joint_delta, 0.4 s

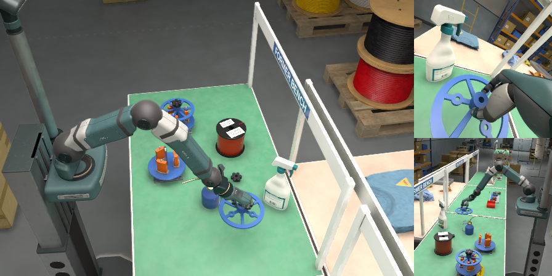R joints 9 53 97 -9 19, 688 -71 1059, 9 19 -98, 91 -41 1, 20, tips 15 22 124, 15 70 125, 6 44 64. Torso joints 889. Base. Camera 471 -1064 2420, 5 72 -70, 100 -7 0

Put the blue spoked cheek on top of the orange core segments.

R435338668499502485t501513497i502488497m500501499 B500500500
